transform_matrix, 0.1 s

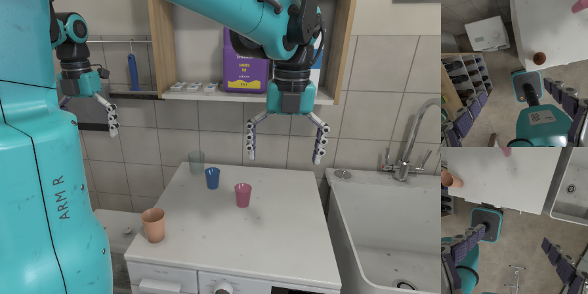R 442 -383 347, 0 0 -100, 0 -100 0, 116. L 522 106 341, 0 0 -100, 0 -100 0, 116. Camera -77 -346 620, 89 16 -43, 17 -98 -1
right matrix: 1.000 0.000 -0.001 0.442 0.000 -1.000 0.001 -0.383 -0.001 -0.001 -1.000 0.347; gripper: 0.116
left matrix: 1.000 0.000 -0.001 0.522 0.000 -1.000 0.001 0.106 -0.001 -0.001 -1.000 0.341; gripper: 0.116

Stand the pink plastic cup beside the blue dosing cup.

right matrix: 1.000 0.000 -0.001 0.442 0.000 -1.000 0.001 -0.384 -0.001 -0.001 -1.000 0.348
